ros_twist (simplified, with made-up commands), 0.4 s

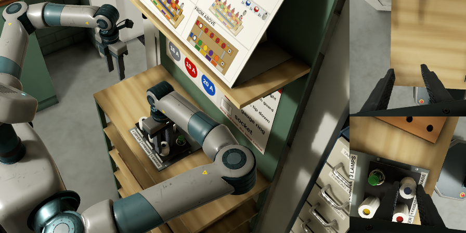R 493 -15 71, 0 0 -100, -100 -6 0, 36. L 528 356 116, 1 0 -100, 16 -99 0, 56. Base. Camera 54 -696 1202, 37 52 -77, 81 -59 -1

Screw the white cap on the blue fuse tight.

right_twist: {linear: {x: 0.001, y: 0.000, z: -0.001}, angular: {x: 0.00, y: 0.00, z: -2.08}}
right_gripper: {position: 0.026}
left_twist: {linear: {x: 0.000, y: 0.000, z: 0.000}, angular: {x: 0.00, y: 0.00, z: 0.00}}
left_gripper: {position: 0.056}
cmd_vel: {linear: {x: 0.000, y: 0.000}, angular: {z: 0.000}}
